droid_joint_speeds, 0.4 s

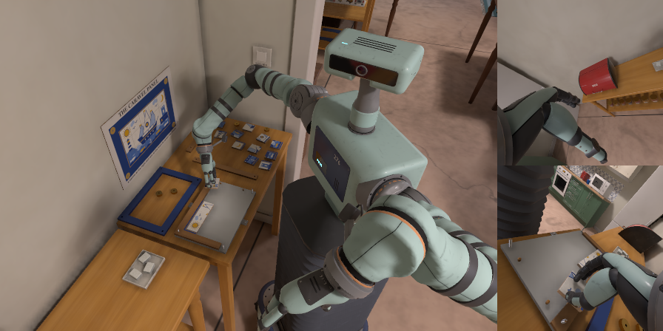R joints 22 81 -52 93 140 -57 -57, 334 -373 65, -19 7 -98, 40 91 -2, 27, tips 14 21 103, 17 52 103, 3 70 106. L joints -19 114 61 95 140 -106 55, 377 414 575, 0 0 -100, -100 0 0, 81, tips 13 10 103, 18 -89 104, 3 -90 105. Torso joints 333. Base. Camera 511 601 1092, -23 -68 -70, -95 31 0

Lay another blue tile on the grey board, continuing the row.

[0.02, 0.00, -0.17, 0.33, -0.57, 0.78, 0.65, 0.85, -0.001, -0.003, 0.002, -0.001, 0.004, 0.002, 0.000, 0.000, 0.000, 0.00, 0.00, 0.00, 0.00, 0.00, 0.00, 0.00, 0.00, 0.000, 0.000, 0.000, 0.000, 0.000, 0.000, 0.000, 0.000, 0.000, 0.000, 0.000, 0.000, 0.000]
